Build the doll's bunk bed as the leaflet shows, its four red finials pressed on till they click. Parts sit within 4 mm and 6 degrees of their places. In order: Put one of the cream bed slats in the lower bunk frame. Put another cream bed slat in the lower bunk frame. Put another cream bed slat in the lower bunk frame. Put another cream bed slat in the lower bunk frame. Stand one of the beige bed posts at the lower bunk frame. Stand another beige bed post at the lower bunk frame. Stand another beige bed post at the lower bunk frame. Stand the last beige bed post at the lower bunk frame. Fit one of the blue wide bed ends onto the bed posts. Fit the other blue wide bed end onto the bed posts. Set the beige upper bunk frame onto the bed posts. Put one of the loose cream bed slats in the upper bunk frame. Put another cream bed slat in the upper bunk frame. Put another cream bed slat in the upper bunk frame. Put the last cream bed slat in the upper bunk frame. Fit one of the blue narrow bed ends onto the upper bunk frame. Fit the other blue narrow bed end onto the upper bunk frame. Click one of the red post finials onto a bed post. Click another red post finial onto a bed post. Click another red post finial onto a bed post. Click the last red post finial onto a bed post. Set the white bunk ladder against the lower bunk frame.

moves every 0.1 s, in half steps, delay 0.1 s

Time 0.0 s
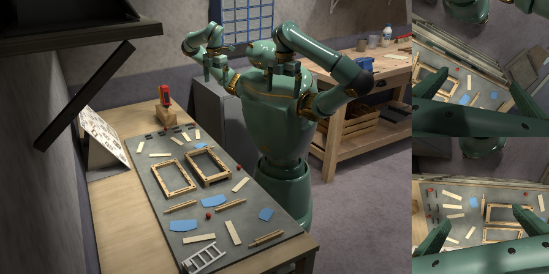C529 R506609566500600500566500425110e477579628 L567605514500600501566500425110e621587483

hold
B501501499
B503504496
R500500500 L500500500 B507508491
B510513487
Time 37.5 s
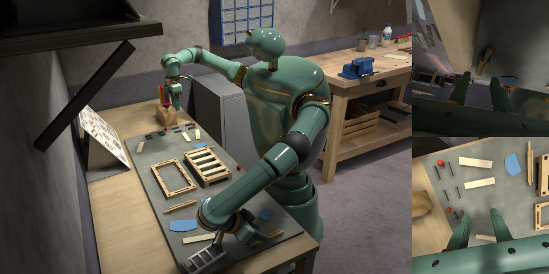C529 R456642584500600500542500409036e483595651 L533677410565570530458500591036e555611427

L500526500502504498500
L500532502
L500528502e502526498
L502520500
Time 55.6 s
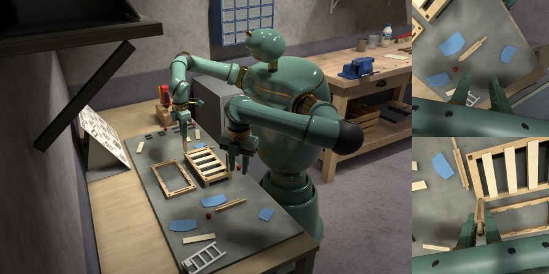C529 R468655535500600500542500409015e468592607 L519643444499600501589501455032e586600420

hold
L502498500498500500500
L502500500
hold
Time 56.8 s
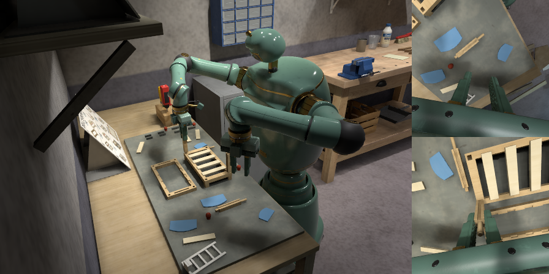C529 R468658534501600501542500409015e468594606 L520643443500600500590500457032e587600420

R500510502
R500510500
hold
hold
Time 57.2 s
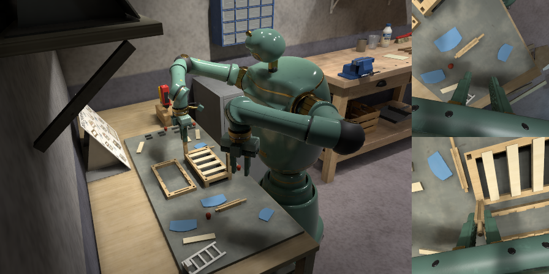C529 R468660534501600501542500409015e467595606 L520643443500600500590500457032e587600420

hold
R500500500
hold
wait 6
R500498500500500500515 L500498502500500500491
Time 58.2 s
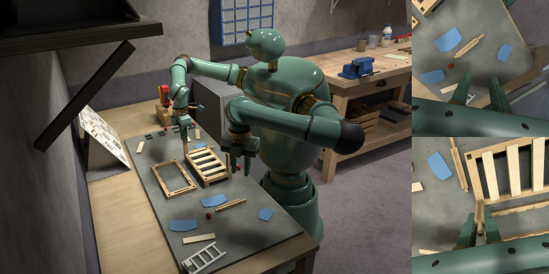C529 R468660534501600501542500409015e467595606 L520643443500600500590500457032e587600420

hold
hold
R502500502
R502496502 L500502500500502500500
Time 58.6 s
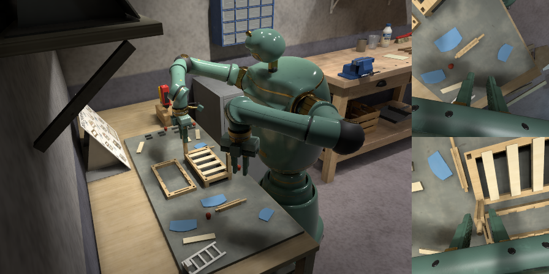C529 R468660534501600501542501409030e467595606 L520643443500600500590500457023e586599420

R502484500 L496516504500510500500
R502468500 L488534508500520500500
R500446504 L481558515500534500500
R497432514 L473578519500548500500
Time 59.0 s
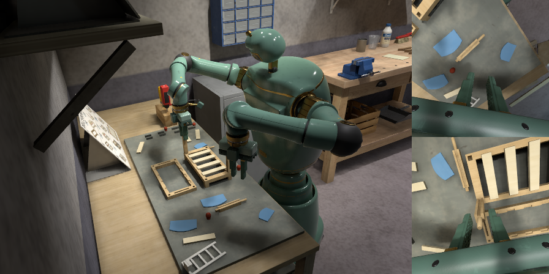C529 R468655535501600501542501409030e468593606 L518648445501600500585500447023e585601419

R491436538 L469588521500554502500
R486450565 L467592523500554502500
R481472591 L471586523500550502500
R476490607 L477576519500542500500
